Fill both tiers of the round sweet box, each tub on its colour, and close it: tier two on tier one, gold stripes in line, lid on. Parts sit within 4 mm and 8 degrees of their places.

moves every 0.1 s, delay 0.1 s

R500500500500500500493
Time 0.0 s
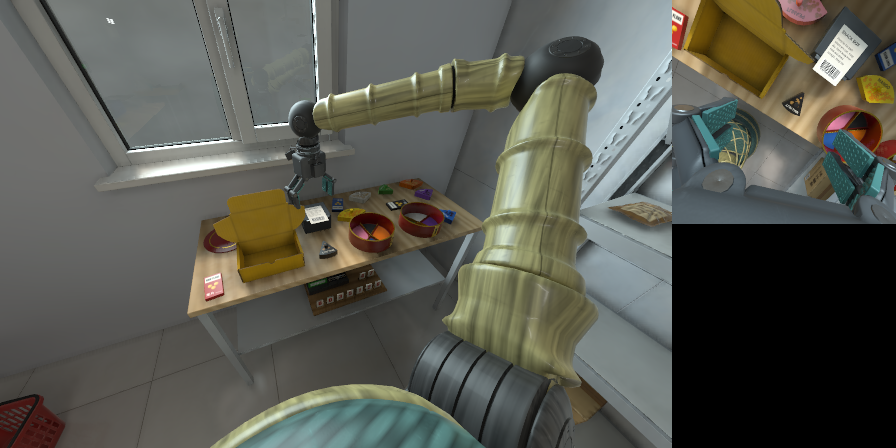C539 R482594400500600500579500562112e594512365

R500499505
R500499512500500500475
R499504526500499500500
R500511542500499500467e488508511
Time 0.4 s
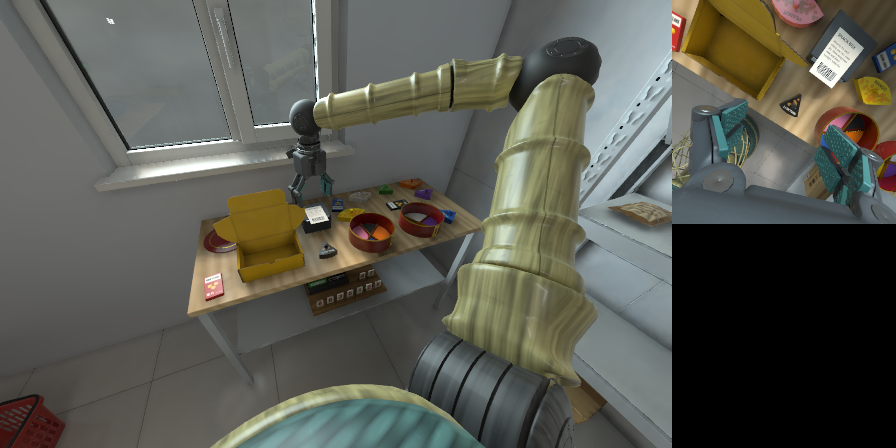C538 R482594404500600500579500562087e593512366

R500517553e484511515
R500519558501499500466e481513517
R500519559e478513517
R500519559501499500484e476513517
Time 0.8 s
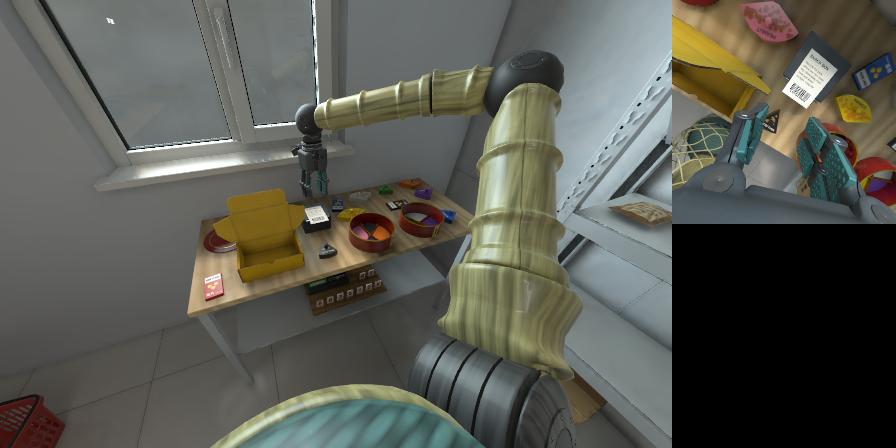C539 R482601427500600499578500563041e586516371

R490522547501499500500e470511517
R473527528501499500500e462509517
R457531511501499500500
R448531500501498500500
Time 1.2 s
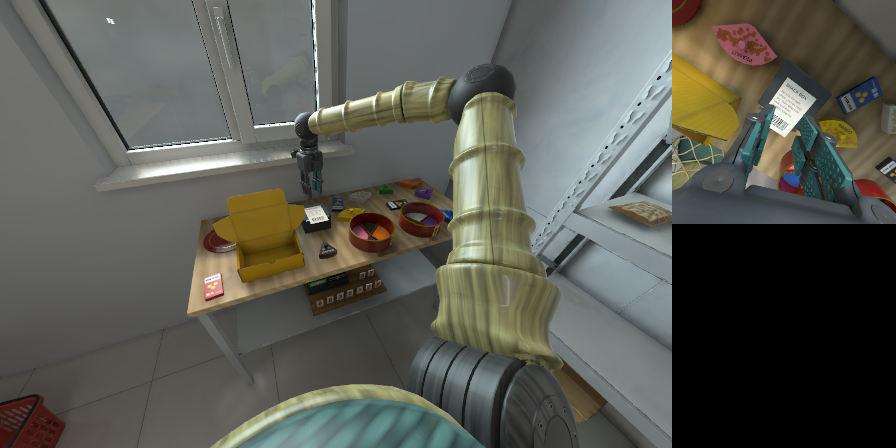C539 R475612444500600499577501564034e573521379

R445531496
R445531496501499501500e450512512
R447532496501499501500e452516511
R452533496e454516509
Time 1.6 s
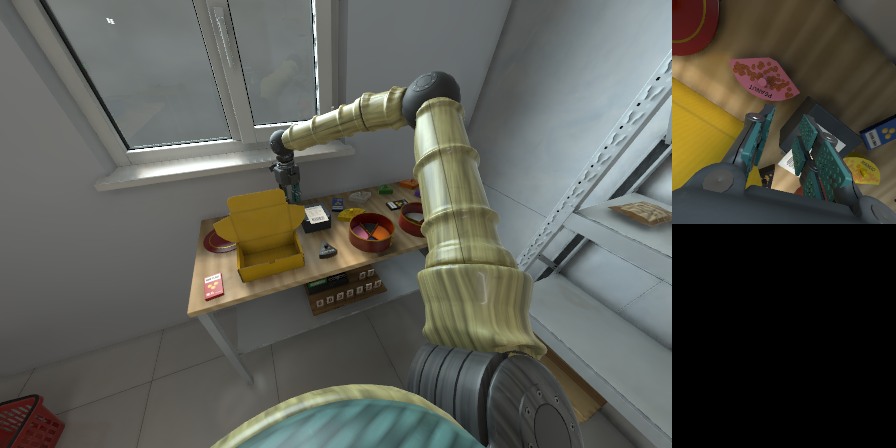C539 R452625443501600499575500566034e551524385

R462528496e463515507
R475522497
R488513498
R495505499
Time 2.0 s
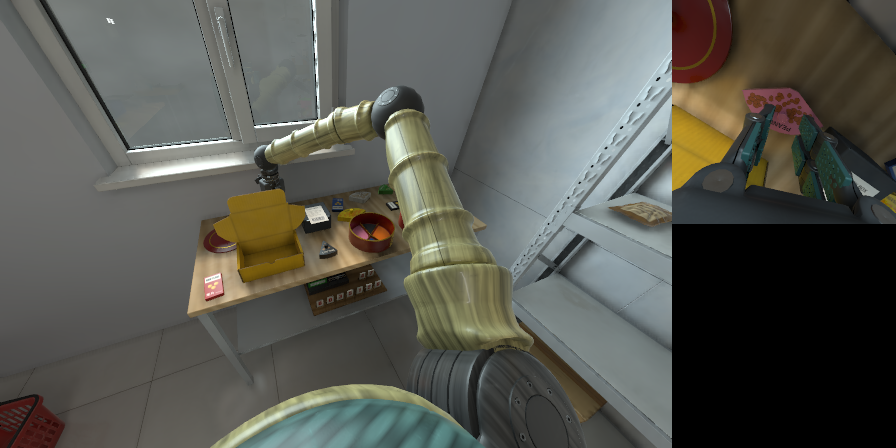C539 R438637442501600500575500566034e535531388

hold
R500499499500499500500
hold
hold
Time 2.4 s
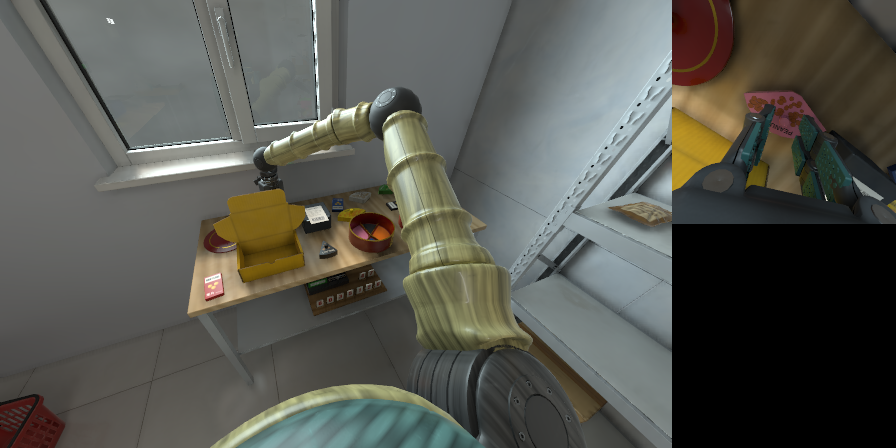C539 R438637442500600500575500567034e534531388

R500503499
R501509499
R502516499
R502520499
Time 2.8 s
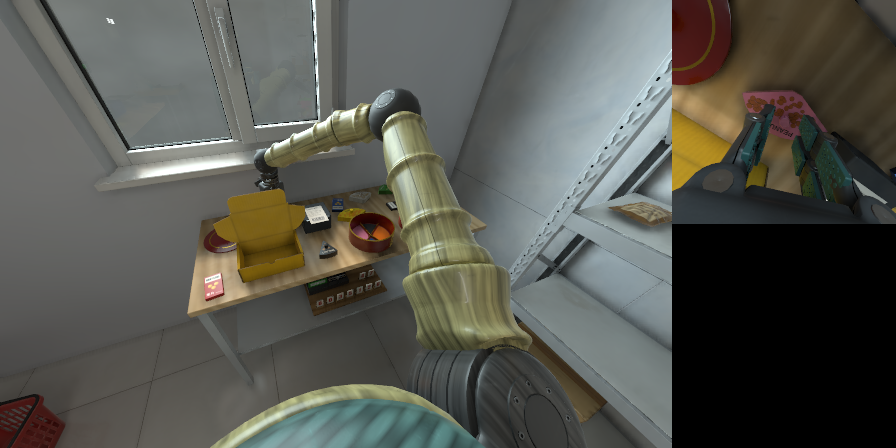C539 R438639442500600500575500567034e533532388

R501518499
R500514499e500509503
R500508499
R500504500
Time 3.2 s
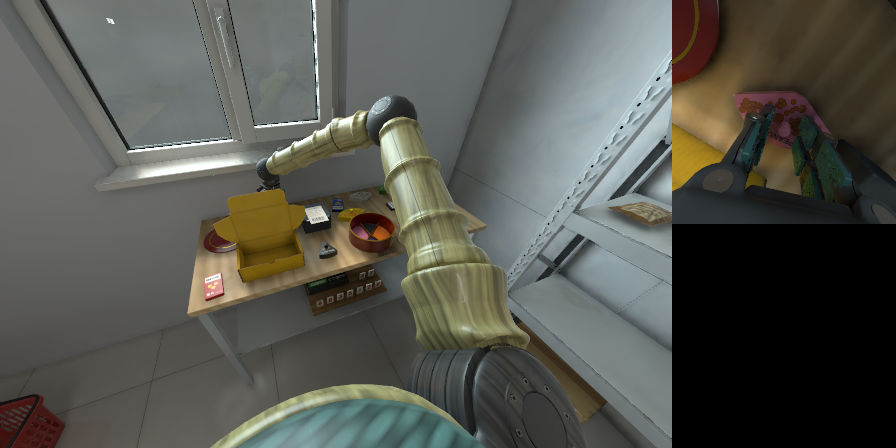C539 R439647442500600500575500567034e533535389

hold
R500499499500500500466
R500499500
hold
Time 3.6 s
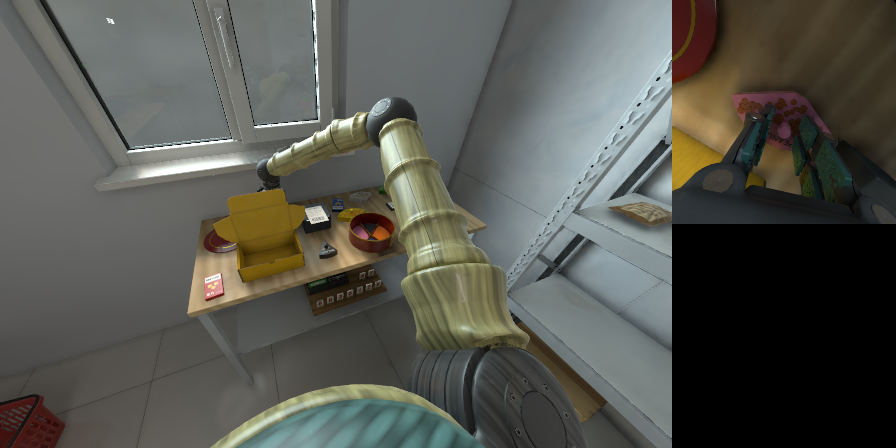C539 R439648442500600500575500567034e533536390

hold
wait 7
R499499499
hold
hold
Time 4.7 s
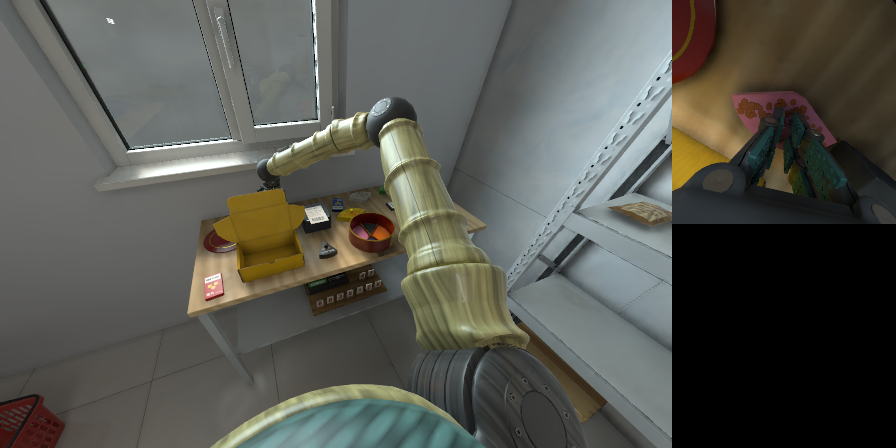C539 R439648442500600500575500567011e532536390

R500499499
hold
R500494500
R500484500
R501470499
R502456499501501500500e510480493
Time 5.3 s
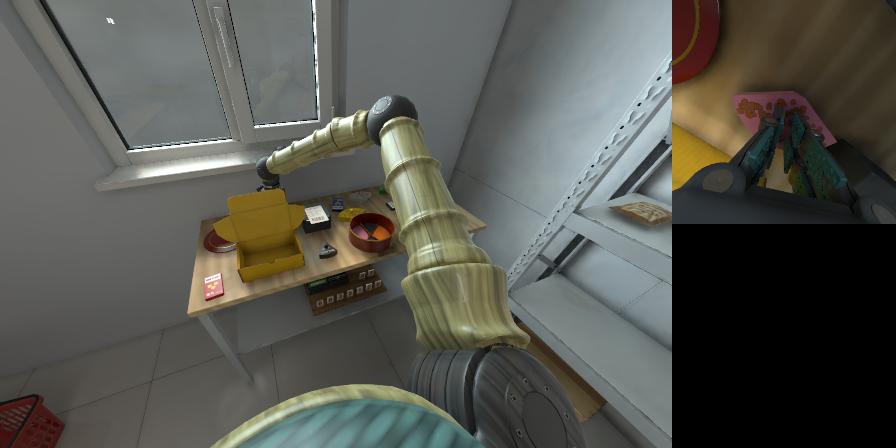C539 R439645442500600500575500567011e533534389

R510451501500508500500e517478492
R524454503500517500500e525475490
R537468505500526500500e532478490
R548486507499532500500e535485492
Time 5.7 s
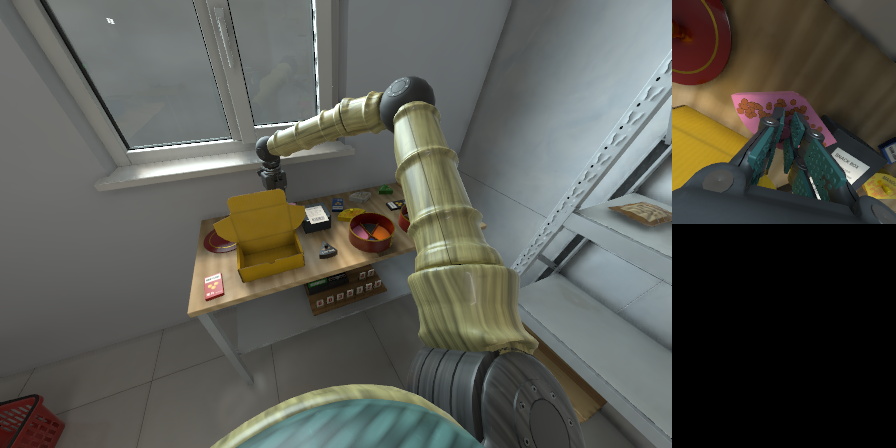C539 R444626443500600500582500557011e541525385

R552498508499536499500e536490492
R553500509500537499500e535490491
R553499507500537499500e535490490
R553498507500537500500e534490489
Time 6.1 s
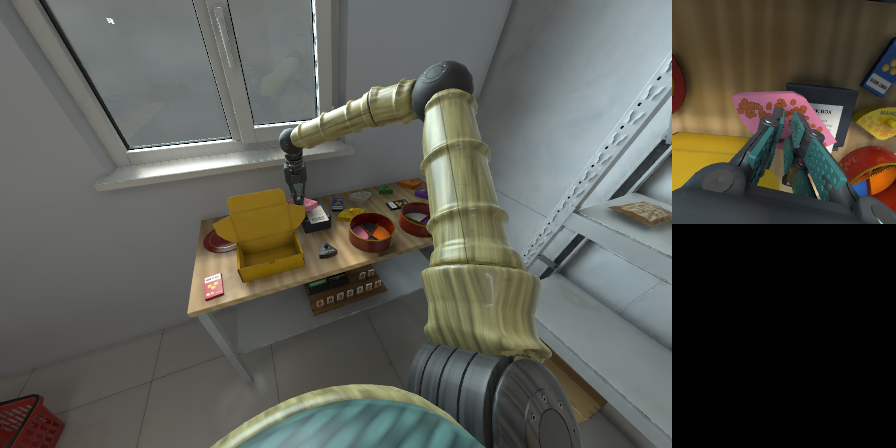C539 R465623446500600500600500509011e556519381

R552500501500537500500e534490487
R550500491499537499500e535488484
R548499481500537499500e536484480
R547498475500537499500e536482477
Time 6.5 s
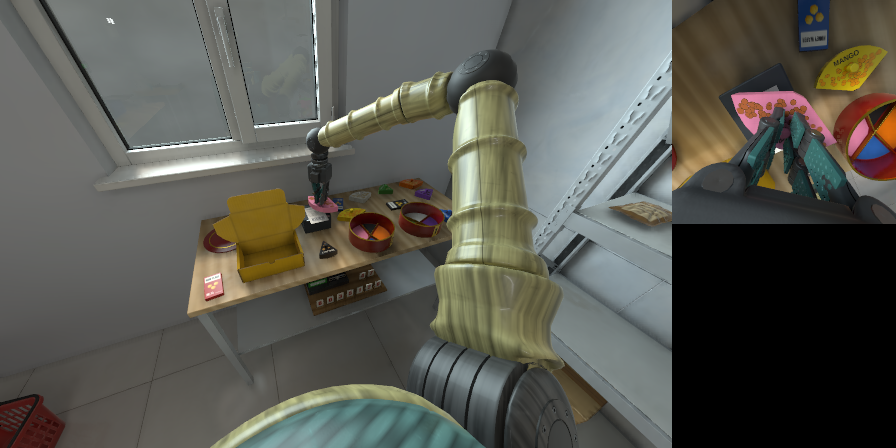C539 R488623446499600500589500455011e572515376

R547499473500537500500e534482475
R547502473499537500500e532482474
R545506474499536499500e527484476
R542508475499534499500e521485478
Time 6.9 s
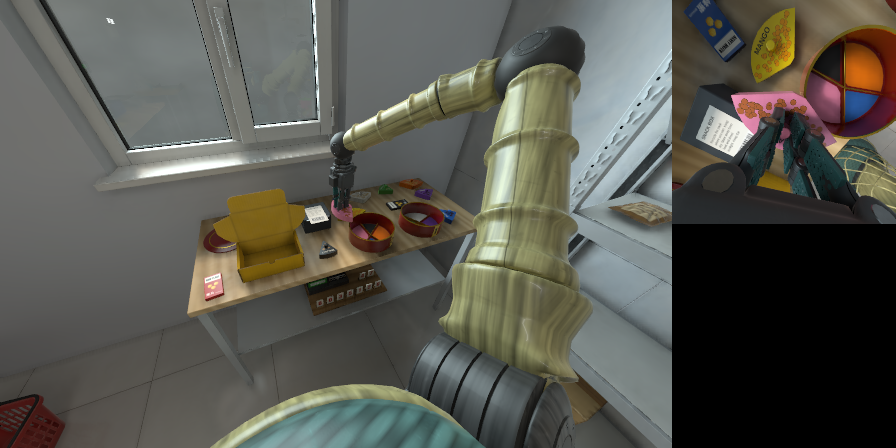C539 R508623436499600501552501415011e588507365

R534508480500527499500e515487481
R524505486500519499500
R513503492499511499500
R504501497
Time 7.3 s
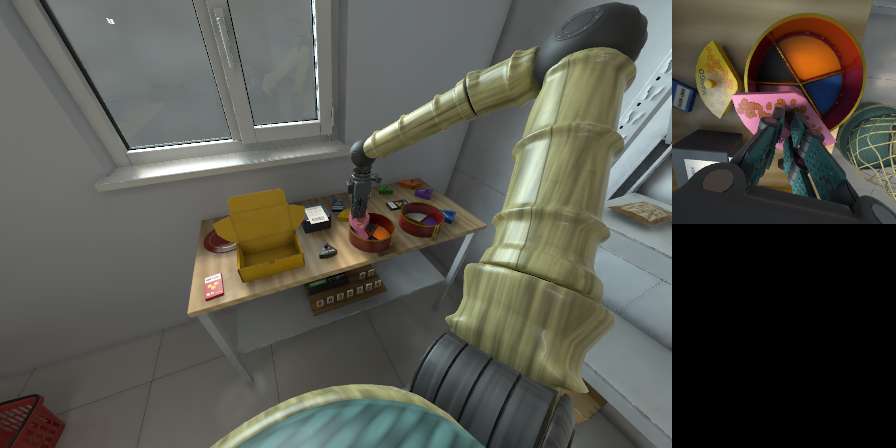C539 R523627427499600501514501401011e595502357

hold
hold
R500500499
R500509500
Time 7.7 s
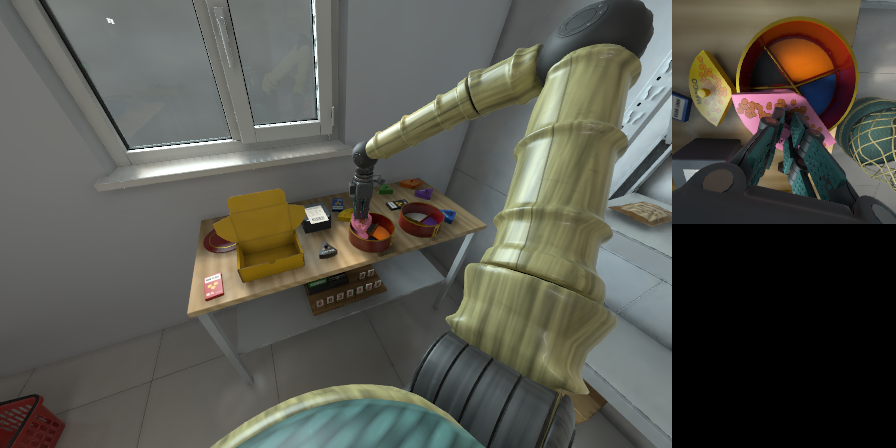C539 R524627426500600500510500401011e595502357

R500520500501499500500e497508509
R499528501e495511512
R497530500e492512514
R496525500e492510512
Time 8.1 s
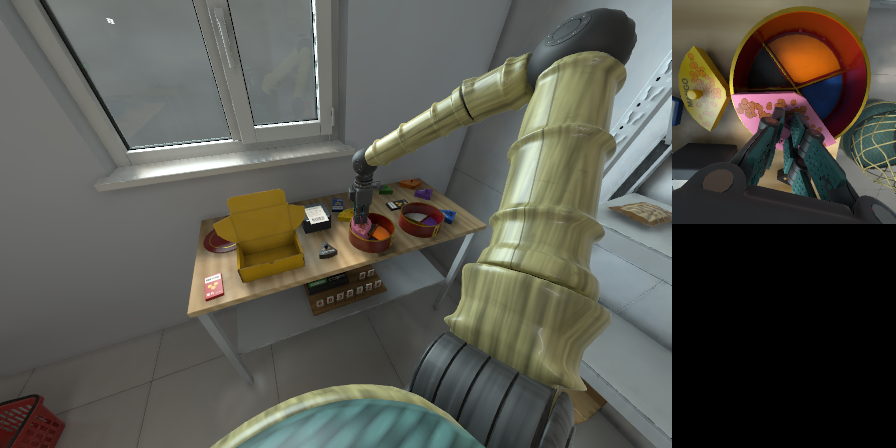C539 R524635427500600500511500401011e594504360

R498518500e494507508
R499513499e497506506
R500510499
R500506499
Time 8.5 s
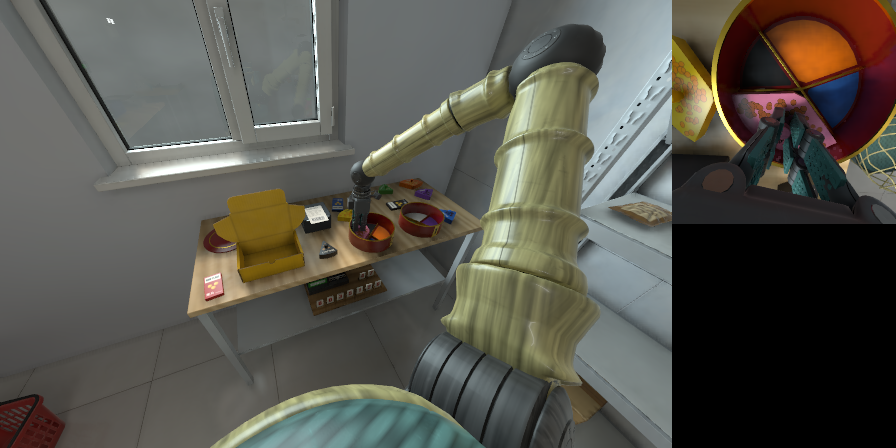C539 R523644427500600500511500401011e591508364

hold
hold
R500502500500500500511
hold
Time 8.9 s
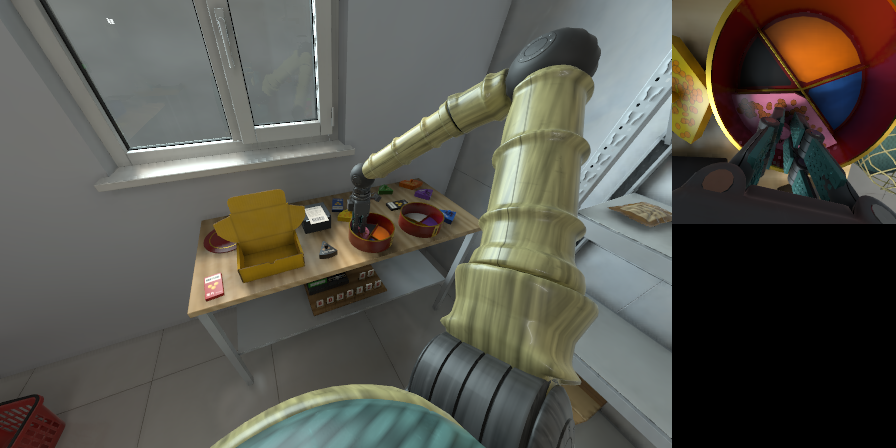C538 R523645427500600501511501401011e590509365

hold
hold
R500494499
R500486499
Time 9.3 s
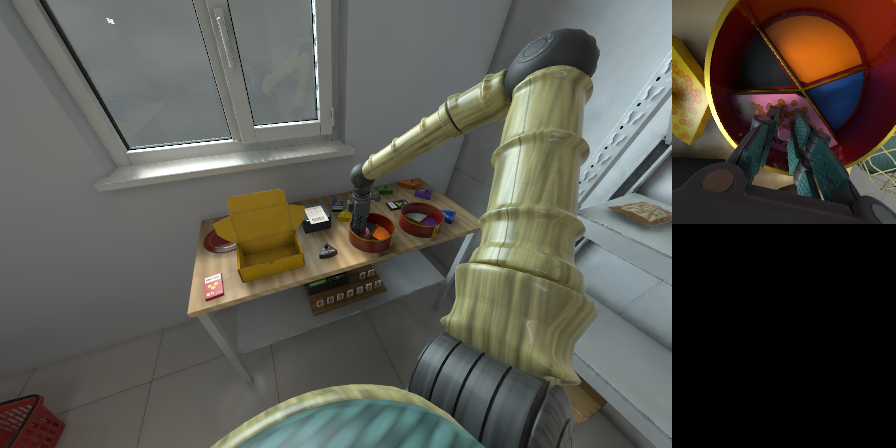C539 R523646427500600500511500401022e590509365

R498472499e507490489
R496459497e510485483
R486458491500496500506e503483484
R470471480500491500500e490484492
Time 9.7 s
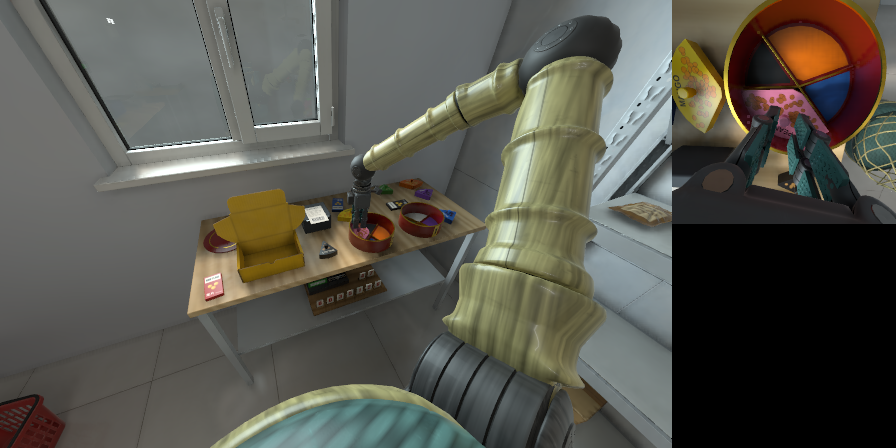C539 R523635426500600501511501401022e593504360

R456489472499488499507e479488502
R451503469499486499500e471493509
R453513471500486500500e468497513
R458519473500488501500e468501515
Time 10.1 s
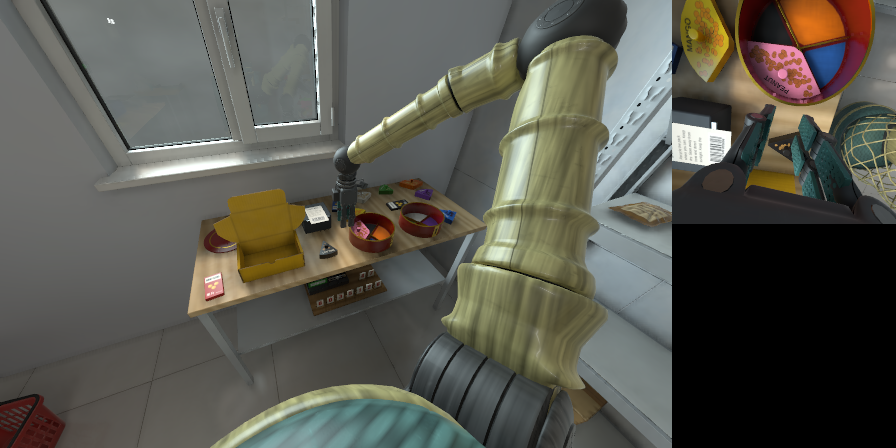C539 R507628416501600500527500404033e585499360

R466520478500490501500e472504514
R477516485500493500500e480505511
R487510491499496501500e489504507
R494504496e497502503
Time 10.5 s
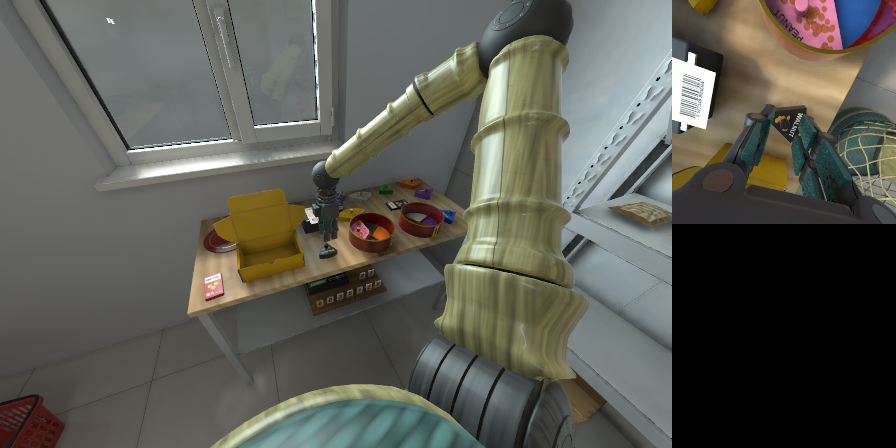C539 R492636407501600501541500409033e573499365

Re501502500
R500500500500500500500
hold
R500502500
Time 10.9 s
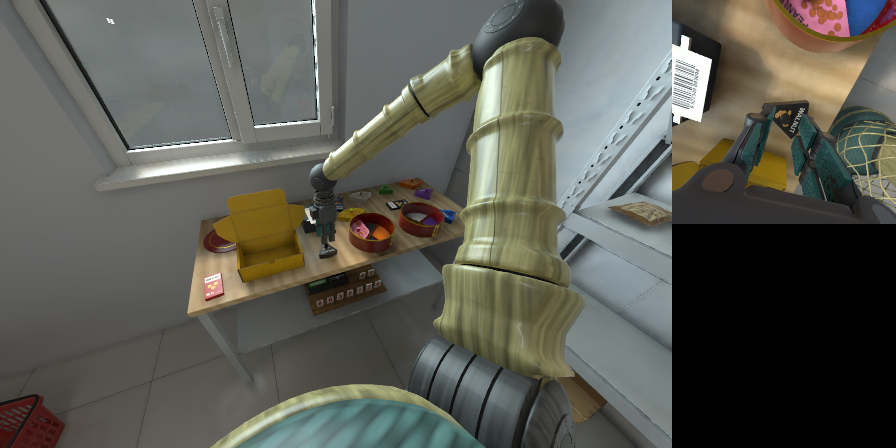C539 R491637406500600500542500409033e572500366

R500508499
R500515498e494505506
R500521498e492508509
R500520499e492508509
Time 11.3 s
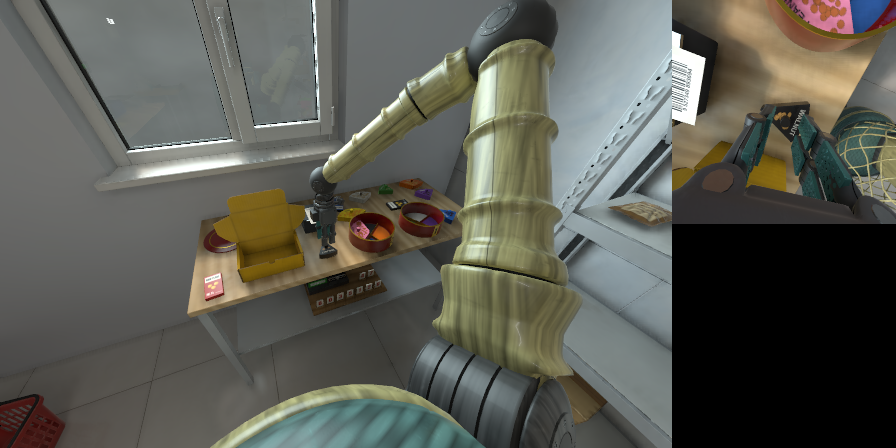C539 R491640406500600500542500409033e570501367

R500516499e493506506
R500509499e496503503
R500503499e498501501
Re500500501
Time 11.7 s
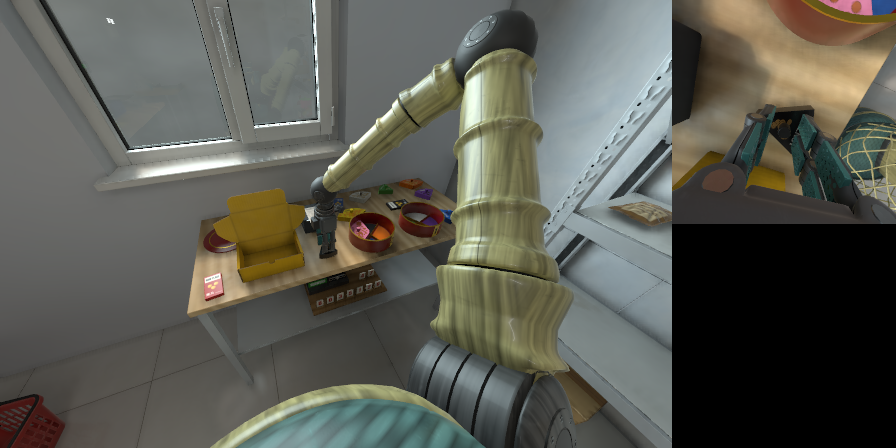C539 R491647405500600500542500409033e567503370

R500500500500500500467
hold
hold
R499500499
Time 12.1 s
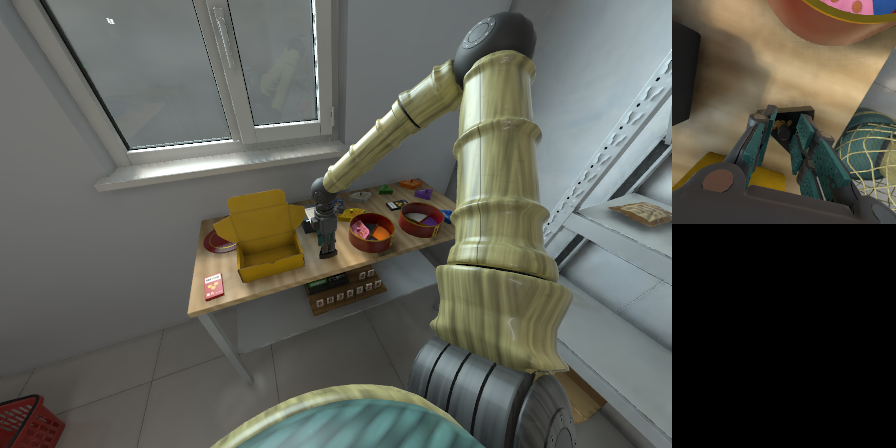C539 R491648406500600500542500409019e567504370

hold
hold
hold
hold
R500490500
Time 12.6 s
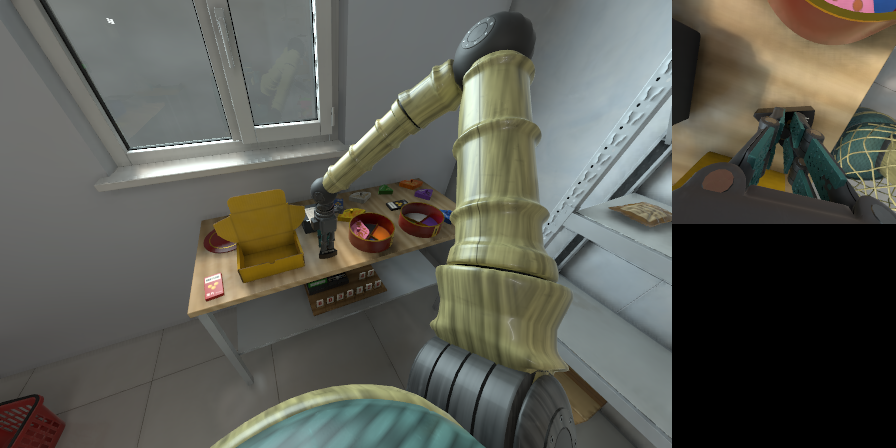C539 R491648405500600500542500409011e567504370

R500479500e511492491
R503465501500495500500e521491486
R506458504500489500500e529492484
R512464509500478500500e536502489
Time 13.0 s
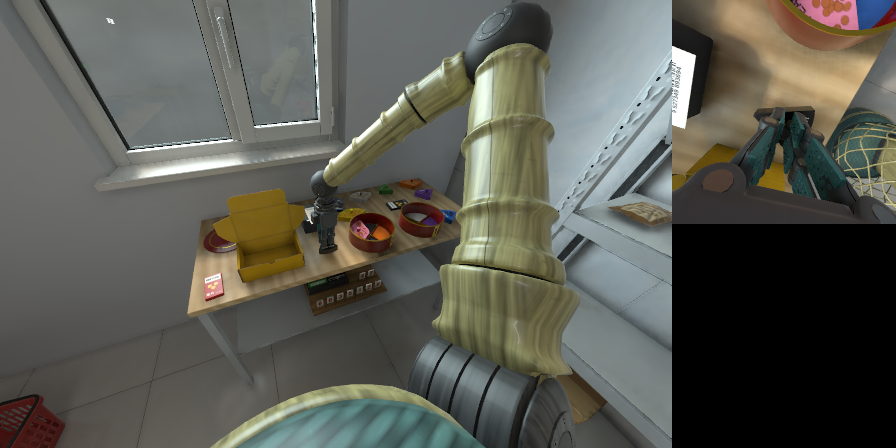C539 R492640406500600500545500411011e572501367

R518477513500468499500e540514496
R522488515500463499500e539522499
R522493515500463500500e535524500
R521495515500463500500e531524500
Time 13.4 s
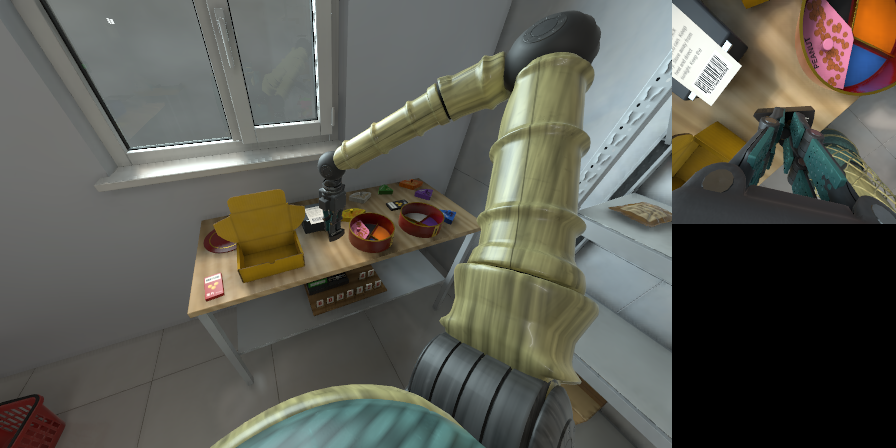C539 R499628411500600500578500437011e588505364

R520497515501462499500e528524501
R521499515501462499500e526524500
R521500515500462499500e525523499
R521500515500463500500e523524499
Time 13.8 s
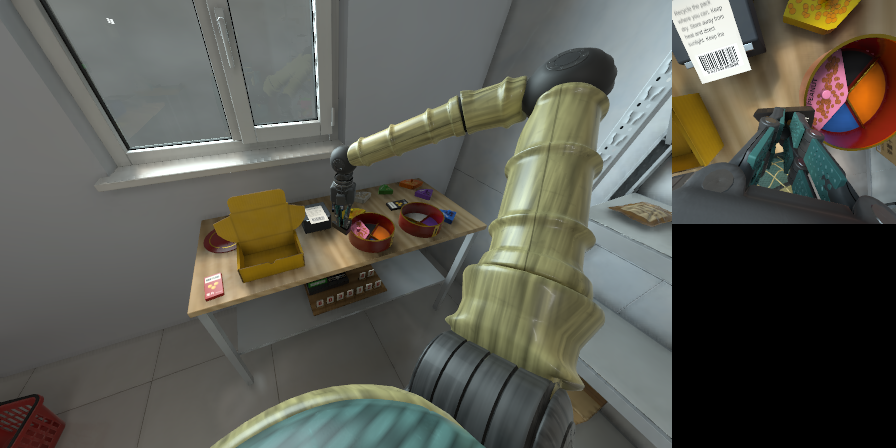C539 R506627416500600500598500481011e602516364

R521499515500463500500e523523498
R521499515501462499500e521522498
R521499514501462499500e518521498
R521500514500462499500e517520497
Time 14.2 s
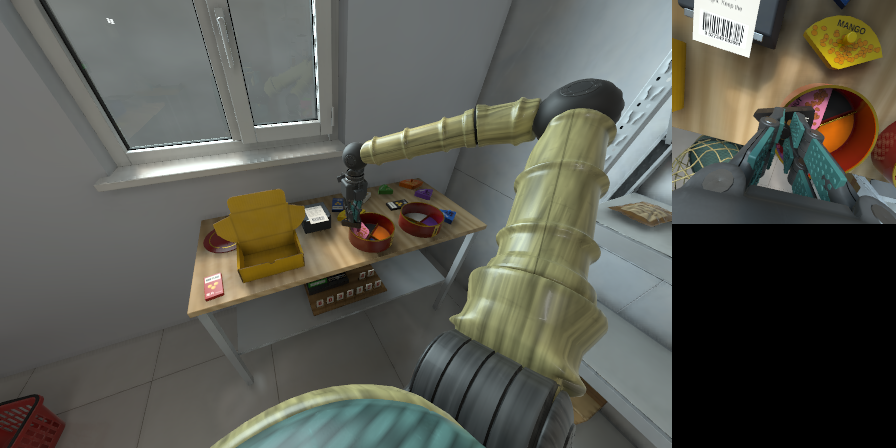C539 R517627424500600500591500542011e612527363

R521499515500463500500e516520497
R521499515500462500500e515520497
R521499515501462499500e514519497
R520499514501462499500e513519497
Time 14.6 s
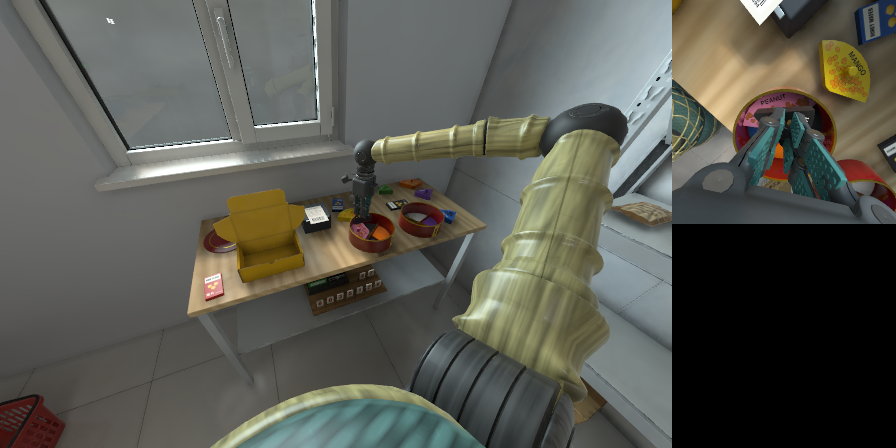C539 R526627431499600500554501584011e619536361

R520498514501463499500e511517497
R517499512500468500500e509513497
R514500510500476500500e507511498
R507499505500486499500e503507500
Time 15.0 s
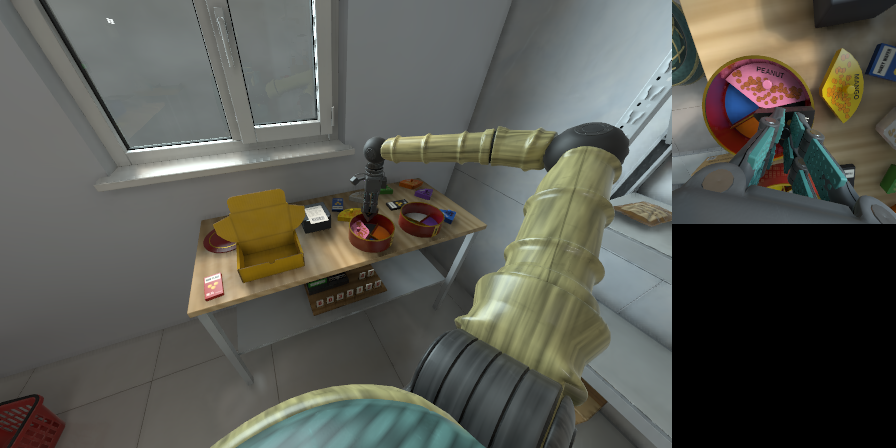C539 R535627437500600500504500600011e624543360

R502499501e501502500
Re500499500
hold
hold
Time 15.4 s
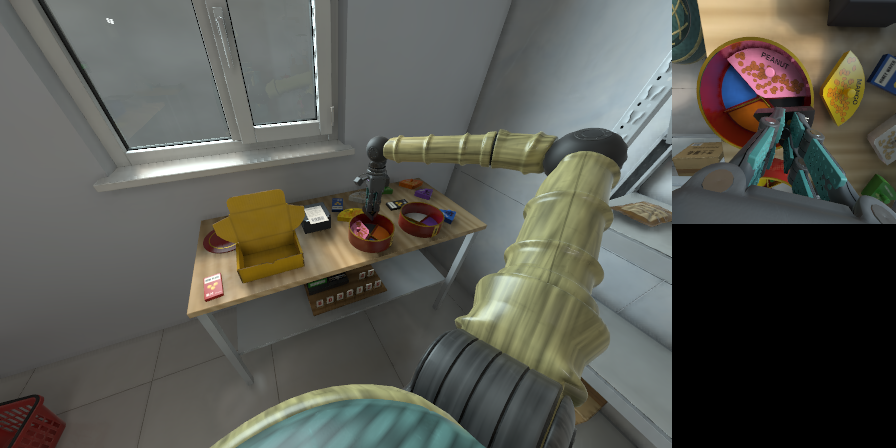C539 R537627438500600500491500600011e625545360

hold
R498499499
hold
R499499499
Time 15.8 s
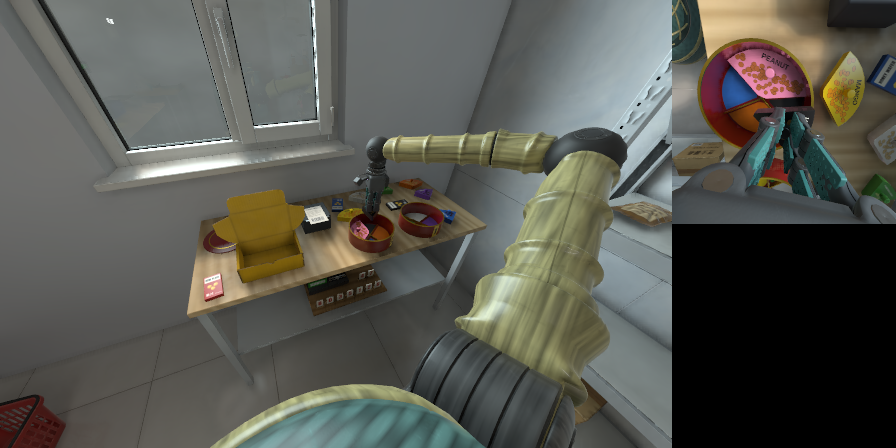C539 R536627438500600500492500600011e624545360

hold
hold
hold
R499510499
